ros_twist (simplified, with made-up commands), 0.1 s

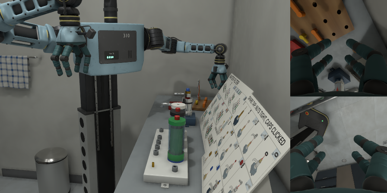R 351 -302 351, -1 0 -100, 45 -89 0, 56, tips 19 -36 131, 19 36 131, -19 36 131, -19 -36 131. L 178 636 155, 0 -2 -100, 100 10 0, 27, tips 19 21 131, 19 -21 131, -19 -21 131, -19 21 131. Base. Camera 1124 -583 464, -79 57 -24, 59 81 0

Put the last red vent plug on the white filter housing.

right_twist: {linear: {x: 0.000, y: 0.000, z: 0.000}, angular: {x: 0.00, y: 0.00, z: 0.00}}
right_gripper: {position: 0.057}
right_thumb: {thumb_x: 0.000, thumb_y: 0.000, thumb_z: 0.000}
right_index: {index_x: 0.000, index_y: 0.000, index_z: 0.000}
right_middle: {middle_x: 0.000, middle_y: 0.000, middle_z: 0.000}
right_ring: {ring_x: 0.000, ring_y: 0.000, ring_z: 0.000}
left_twist: {linear: {x: -0.073, y: 0.185, z: -0.118}, angular: {x: 0.03, y: -0.02, z: 0.04}}
left_gripper: {position: 0.027}
left_thumb: {thumb_x: 0.000, thumb_y: 0.000, thumb_z: 0.000}
left_index: {index_x: 0.000, index_y: 0.000, index_z: 0.000}
left_middle: {middle_x: 0.000, middle_y: 0.000, middle_z: 0.000}
left_ring: {ring_x: 0.000, ring_y: 0.000, ring_z: 0.000}
cmd_vel: {linear: {x: 0.000, y: 0.000}, angular: {z: 0.00}}
